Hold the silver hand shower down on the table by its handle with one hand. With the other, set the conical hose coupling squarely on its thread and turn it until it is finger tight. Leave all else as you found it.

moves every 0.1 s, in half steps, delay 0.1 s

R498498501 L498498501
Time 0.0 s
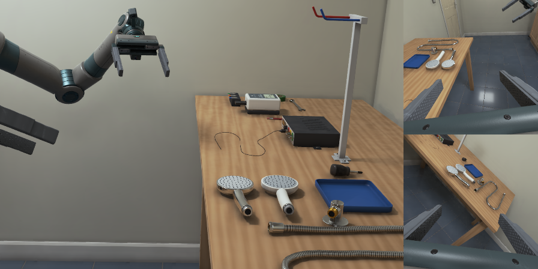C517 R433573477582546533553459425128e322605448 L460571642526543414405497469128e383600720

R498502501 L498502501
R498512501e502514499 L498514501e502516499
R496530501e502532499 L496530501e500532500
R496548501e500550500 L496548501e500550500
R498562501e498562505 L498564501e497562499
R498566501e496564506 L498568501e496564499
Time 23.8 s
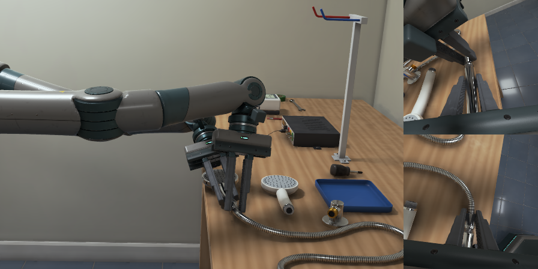C517 R522624523491589456402485489021e449568519 L520625540528550418405527485025e424599630

R494494502503496473500
R496496499506494462500
R498498501508492450500
R499498503511490441500
R499498504511490435500
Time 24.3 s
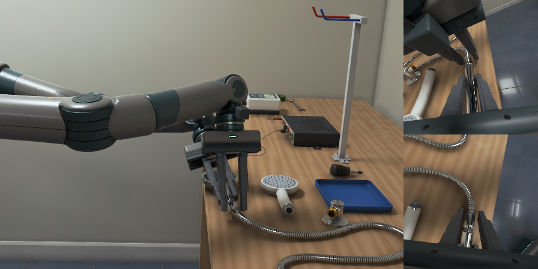C517 R522624523511590458401505485033e446569505 L520625540528551418405527485025e424599630

R501496504514488425500
R503494503514486414500e437538370 Le499492492
R502494506513486412500
R500492506514484419500
R500490511511486435500
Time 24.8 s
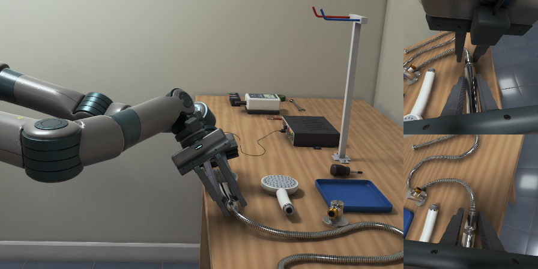C517 R523624523558574466419555480033e435575479 L520625540527551418405527485025e424599630

R501490508508490457500
R500492506504496486467
R499496504498502518500
R501494502493508547500e539462556 Le500492489
R499496503490512574500
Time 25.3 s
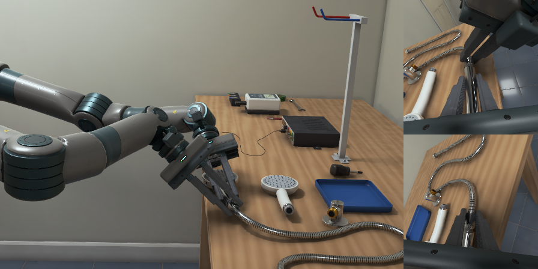C517 R524624524571564471430568479021e429580471 L521625540529550418405528484025e423599630

R494496502489516587500
R492498501489516589500
R492498503489514582500
R491496503490512574500
R491496503491510565500
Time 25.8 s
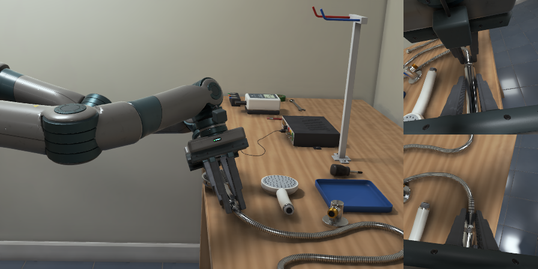C517 R523624524525588461403520484021e441571491 L521625540529550418405528483025e423600630

R489494504492510556500
R488494502495508544500
R488494502496506536500
R491492503497504522500
hold
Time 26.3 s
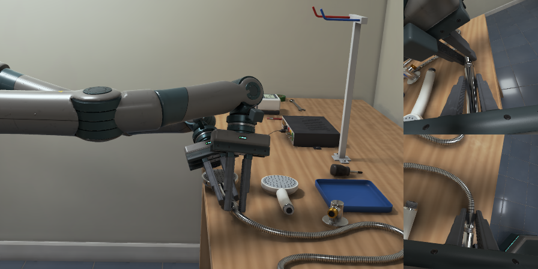C517 R522624524492590456402486489021e448568517 L520625540528550418405528484025e423599630

R492494503
hold
hold
R495496504511498490512
R495496504522496477500
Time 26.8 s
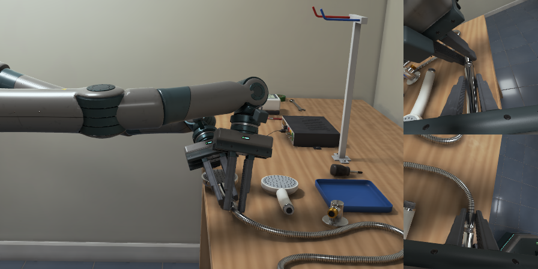C517 R522624524489589456402483490021e449568522 L520625540527550418405527485025e423599630

R495496504531496468500
R496498499530494460500
R499498503525492451500
R499498504519490440500
R499496504515490435500
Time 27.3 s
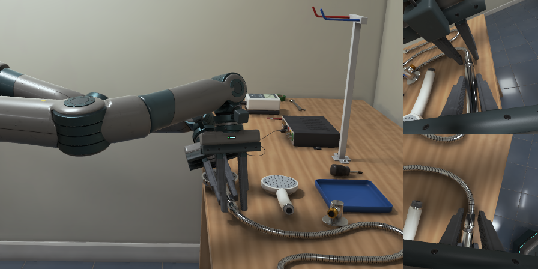C517 R522624524513595470402509485033e444569499 L520625540528551418405527485025e423599630

R501496504513488423500
R503494503513486412500
R502494506515484410500
R501490508514482414500e419554393
R500488511512484432500
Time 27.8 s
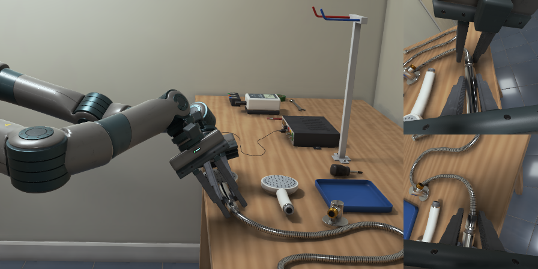C517 R524624523562576480422559480033e431577473 L520625540528551418405527485025e423599630

R499488509509490454500
R498492507504496486467
R499496504499502520500
R501494504493508551500
R499496503489512576500
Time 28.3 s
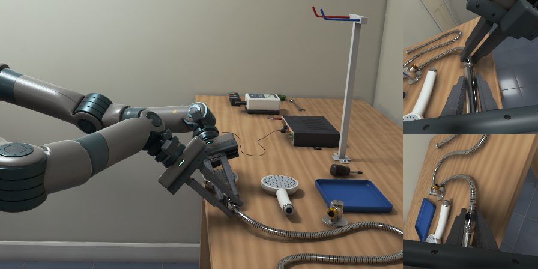C517 R524624524575564486434572479021e423582464 L521625540529550418405528484025e423600630

R494496502487516589500
R492496503489516589500
R491496503491514582500
R491496503490514574500
R489496504491512565500
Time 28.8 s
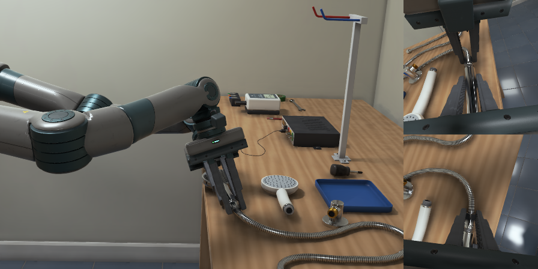C517 R523624524528592475405525482021e438573484 L521625540529550418405528483025e423600630

R489494504492510556500
R489494504494510549500
R489494504494508538500
R489494504497506527512
R491494503498502507500
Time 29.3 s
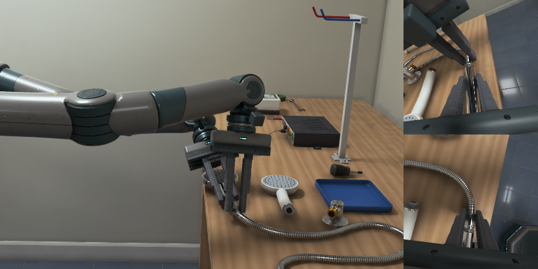C517 R522624524493595470401489488024e447568511 L520625540528550418405528484025e423599630

R492494501502498487500
R494496500503496471500
R496496499506494462500
R497498503508492450500
R499496504511490441500e450518365
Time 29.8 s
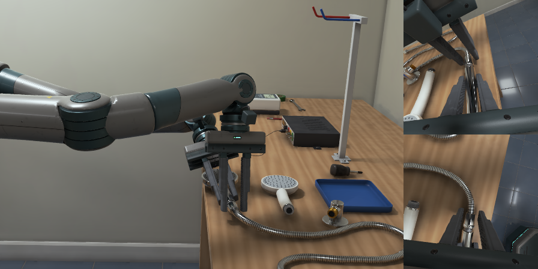C517 R522624524504595470401500486033e446568504 L520625540528551418405527485025e423599630

R499496504511490435500
R501496504513488423500
R504496505513486412500
R504494505516484407500
R501490508516482414500
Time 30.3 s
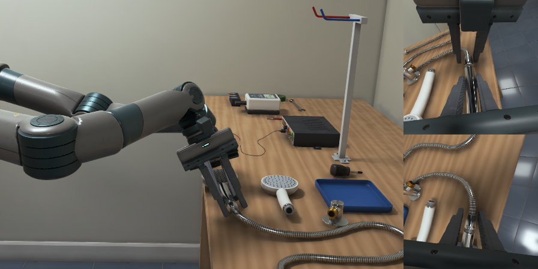C517 R523624523551583477414548481033e434573478 L520625540527550418405527485025e423599630

R500488511513484430500
R498488511509488452500
R499490509502496482467
R499494504498502518500e517478517
R501494502493508547500
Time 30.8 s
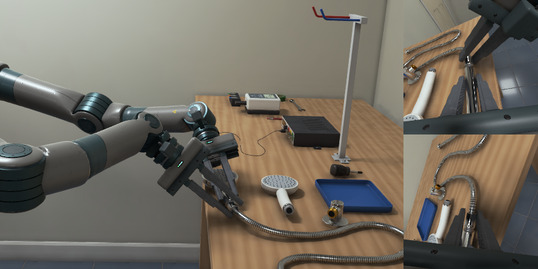C517 R524624524578561487438576479021e423582463 L520625540528550418405527484025e423599630

R499496503488512574500
R496496501487516589500
R492496501489516589500
R491496503492514584500
R491496503493514575500
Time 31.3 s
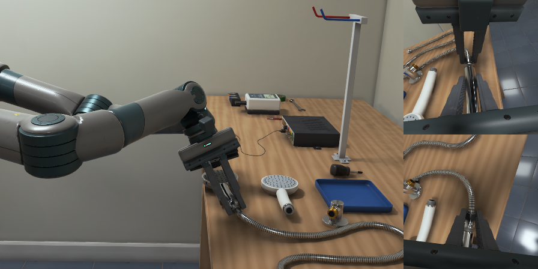C517 R524624524539589476408536481021e434573479 L521625540530550418406528483025e423600630

R489494504492512567500
R489494504493510558500
R489494504492510550500
R489492504495508540500
R488492502495506527500
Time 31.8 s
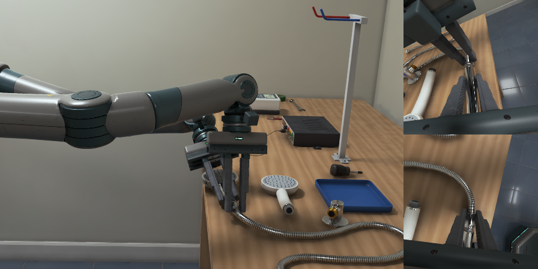C517 R523625524498595470401494487021e446568505 L520625540528550418405528484025e423600630

R490492501499502509512
R492494501502500489500
R494496500503496473500
R494498502506494462500
R497498503508492450500
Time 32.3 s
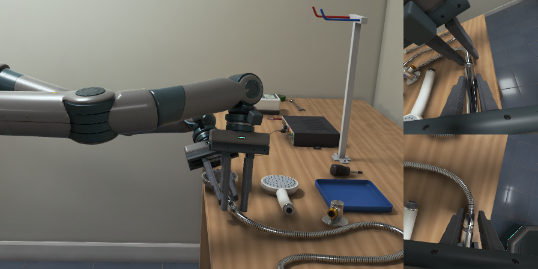C517 R522624524498595470401494487033e447567509 L520625540528551418405527485025e423599630

R499496504509490442500
R501496504511490435500
R503494503512488426500
R504496505514486414500
R502494506516484407500e416554371
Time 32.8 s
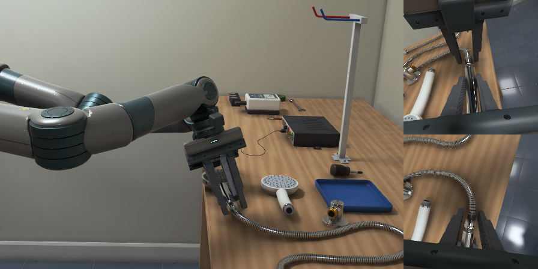C517 R523624524539589475408535482033e437571484 L520625540527550418405527485025e423599630

R501490508515484412500
R500488511512484428500
R498488511508488450500
R499490509503494480467
R499494504500502511500
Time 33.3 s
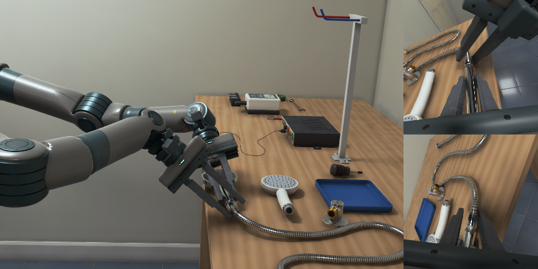C517 R524623524578561486437575479032e424580464 L520625540528550418405527485025e423599630

R503492501496508542500
R501496502491512569500e568444584
R496496501489514587500
R492496503489514589500
R491496503490514584500
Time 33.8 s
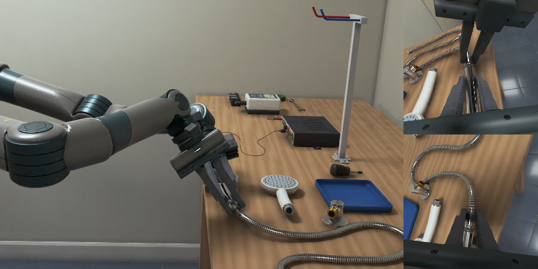C517 R524624524552583479415549480021e430575472 L521625540530549418406528483025e423600630

R491496503491514575500
R490494501490512567500
R489494504492512560500
R489494504493510551500
R489494504494508543500
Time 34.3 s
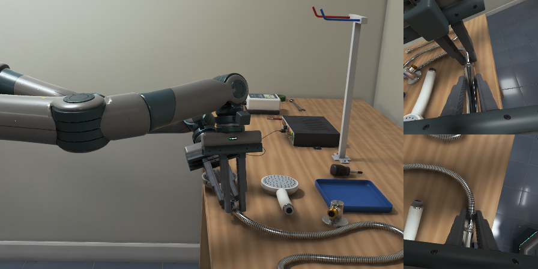C517 R523625524506596471401501486021e444568499 L521625540529550418405528484025e423599630

R489492504496506529500
hold
R491492503498502507500
hold
hold
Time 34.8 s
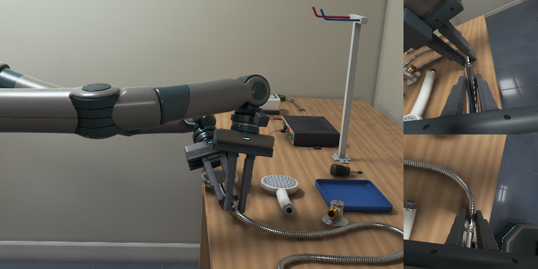C517 R522624524489594469402485489021e448566516 L520625540527550418405527485025e423599630

hold
hold
R497496503511498490512
R495496504522498479500
R494498502530496470500
R496500499531494461500
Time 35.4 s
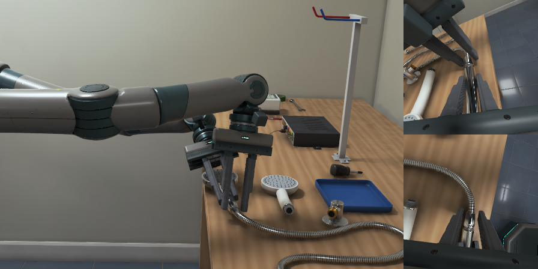C517 R522624525493596472401489488033e447566511 L520625540527550418405527485025e423599630

R499498503525492451500
R501496504519490440500
R501494504515490435500
R501496504514488425500
R504494505515484412500
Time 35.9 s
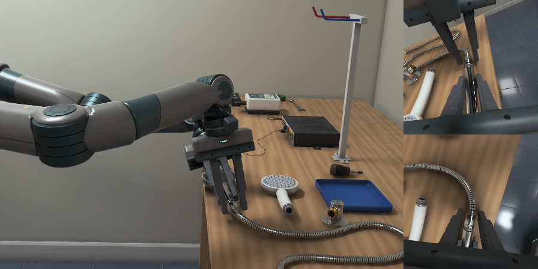C517 R523624524526596487404523483033e437571483 L520625540527550418405527485025e423599630

R504492505514482404500e400552368
R501488508516482407500e405548387
R498486511514484421500
R496488512510486445500
R498490511506492475467
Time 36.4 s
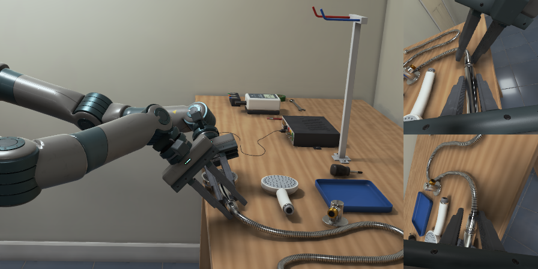C517 R524624524575566498435573480033e420580460 L520625540528551418405527485025e423599630

R498494507499500509500
R501490504493508541500
R499496503489512572500
R496496501488514591500
R492498503489516593500
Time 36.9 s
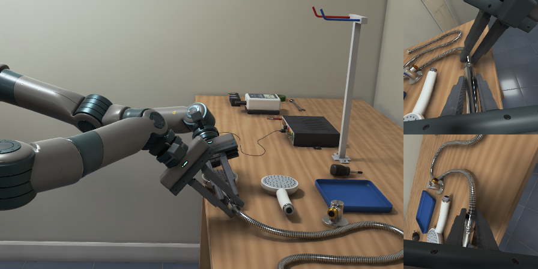C517 R524624525571570497431569479021e421579461 L521625540529549418406528483025e423601631

R489496504490516586500
R489496504490514580500
R489494504491514571500
R489494504493512564500
R487492507494512553500
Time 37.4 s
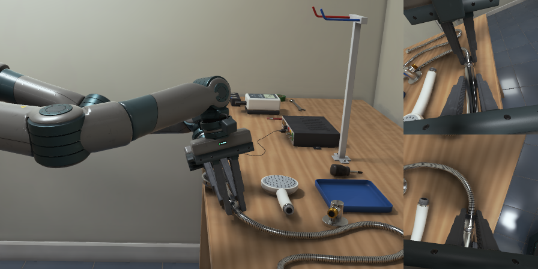C517 R523625524520597487403518483021e439569486 L521625540529550418405528483025e423600630

R487492505494508538500
R487492505497506520512
R491492503501500496500
R492494503504496475500
R496496501506494457500
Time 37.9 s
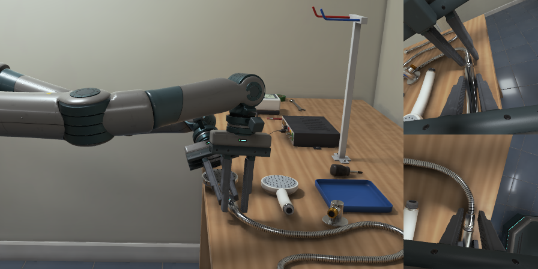C517 R522624524496599483401494487033e445566504 L520625540528550418405527485025e423599630

R499496503508492444500
R501496504511490435500
R502496506512488428500
R504494505515486416500
R504492505515484405500
